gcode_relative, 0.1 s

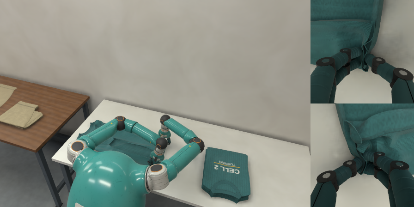R 552 -130 21, 0 0 -100, 10 100 0, 0, tips 0 -7 146, 12 9 147, -12 10 147. L 347 -127 20, 1 19 -98, -5 -98 -19, 5, tips 0 13 146, 12 -8 148, -12 -10 147. Base. Camera -655 -458 1319, 76 25 -60, 33 -94 2

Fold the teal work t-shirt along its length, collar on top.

T2 G91 G1 X0.1 Y0.4 Z0.1 A0.1 B0.0 C0.0 S0.0
T2 M100 (thumb) 0.0 1.5 -0.6
T2 M100 (middle) 0.0 1.5 -0.2
